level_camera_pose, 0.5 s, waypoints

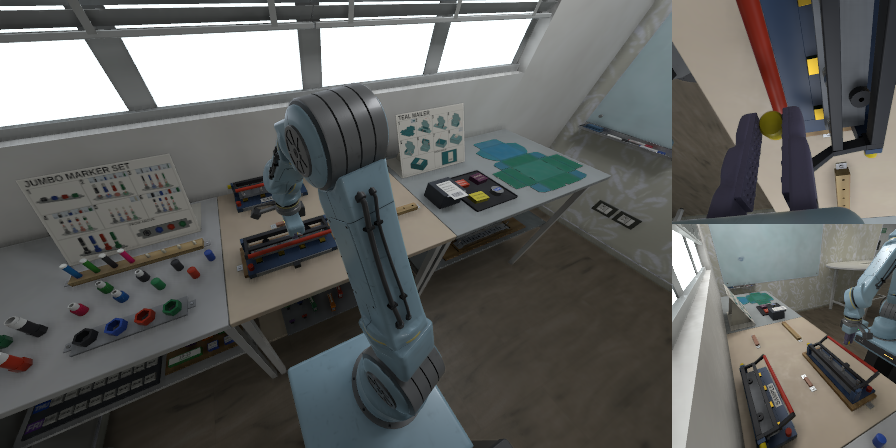R -134 513 472, -1 100 -1, -40 0 92, 16. Head -23 46. Camera 669, 0 72 70, 100 0 0
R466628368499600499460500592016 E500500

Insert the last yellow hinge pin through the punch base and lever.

R417630370541590517461500592009
